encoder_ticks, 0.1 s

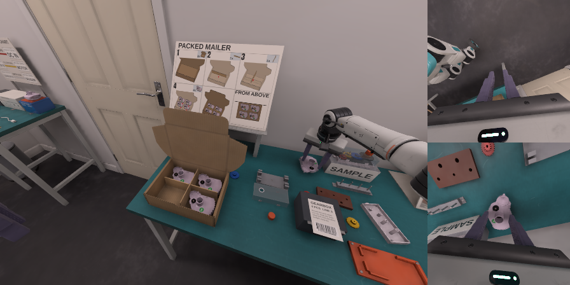R joints 77 36 -83 39 -106 74 -130, 642 -447 50, 15 -15 -98, 70 71 0, 58. L joints 61 99 -44 130 105 -100 -1, 280 399 237, 0 -1 -100, 58 82 -1, 25. Torso joints 382. Base. Head 0 39. Camera 155 1 562, 77 1 -64, 1 -100 0
2923,2455,1106,2495,845,2886,566,58,2744,3179,1546,3528,3244,910,2034,25,382,0,0,2048,2053,2497

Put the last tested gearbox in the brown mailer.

2923,2455,1106,2497,845,2887,567,18,2744,3178,1546,3529,3244,910,2034,25,382,0,0,2048,2053,2497
